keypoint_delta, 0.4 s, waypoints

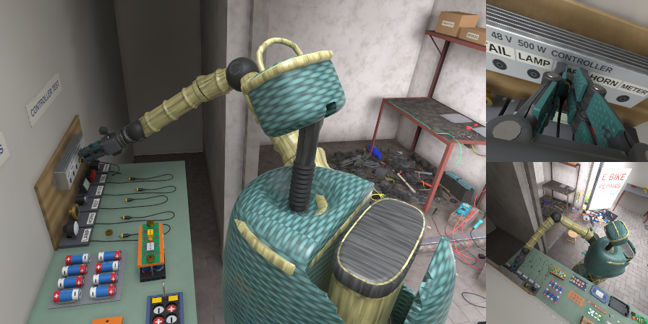R -594 693 1195, -89 41 -17, -19 0 98, 12. Base. Camera 896, 2 50 86, 100 -4 0

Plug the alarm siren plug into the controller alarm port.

R485501496495498511500497487 B500500500
